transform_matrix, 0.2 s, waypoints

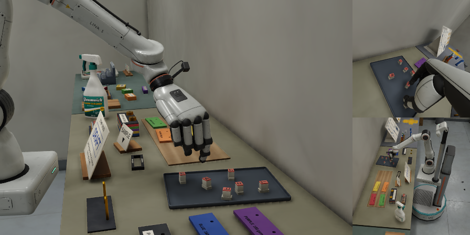R 606 -27 91, 11 9 -99, 55 -84 -2, 22, tips 21 36 176, 22 97 178, 9 62 105, -14 57 94, -30 55 84. Base. Camera 518 -1075 464, 4 97 -25, 100 -5 -3
matrix: 0.830 0.547 0.108 0.606 0.540 -0.837 0.093 -0.027 0.141 -0.019 -0.990 0.091; gripper: 0.022; thumb: 0.021 0.036 0.176; index: 0.022 0.097 0.178; middle: 0.009 0.062 0.105; ring: -0.014 0.057 0.094; little: -0.030 0.055 0.084
base: 0.000 0.000 0.000

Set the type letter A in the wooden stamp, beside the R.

matrix: 0.884 0.450 0.125 0.634 0.445 -0.893 0.068 -0.069 0.142 -0.005 -0.990 0.062; thumb: 0.021 0.037 0.176; index: 0.021 0.097 0.178; ring: -0.014 0.056 0.093; little: -0.030 0.055 0.083
base: 0.000 -0.001 0.000
